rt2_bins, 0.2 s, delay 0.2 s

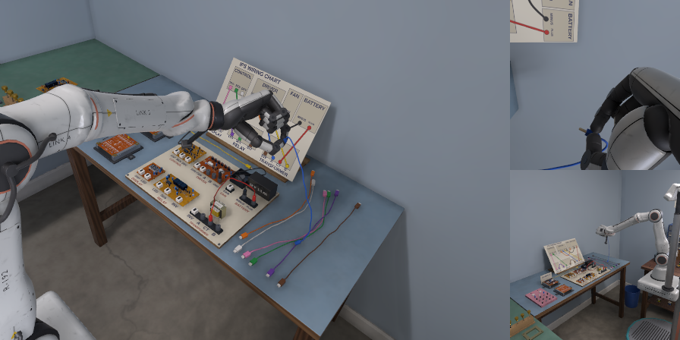R 739 -45 1175, 36 -81 -45, 93 27 25, 0, tips 25 54 155, 27 77 157, 9 64 89, -15 61 79, -32 60 72. Base. Camera 89 -397 1719, 62 42 -66, 63 -77 11

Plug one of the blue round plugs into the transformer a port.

0 108 157 115 118 133 137 254 128 128 128 128 128 128 128 128 128 128 128 128 128 128 128 128 128 128
